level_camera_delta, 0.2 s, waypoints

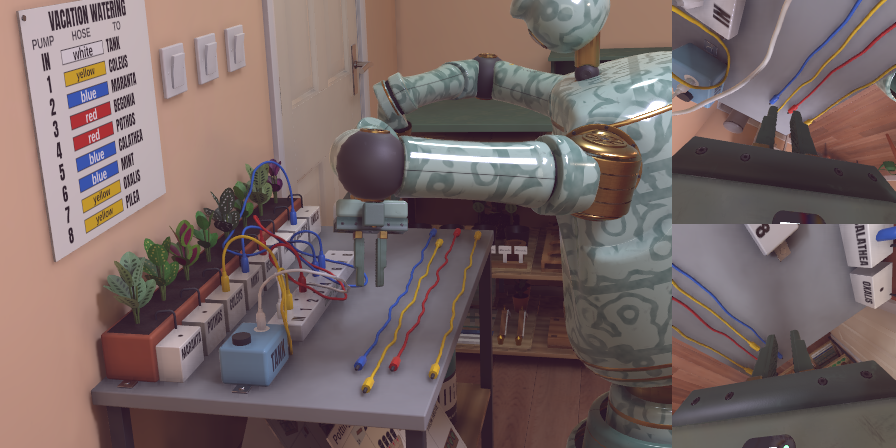R 76 505 1853, -8 96 28, -79 -23 57, 19. L 22 520 1412, -6 91 -41, 99 11 9, 19. Base. Camera 632, -2 29 96, 100 6 0

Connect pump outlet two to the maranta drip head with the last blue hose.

R533516524515486480500 L494512481485517496500 B500500500
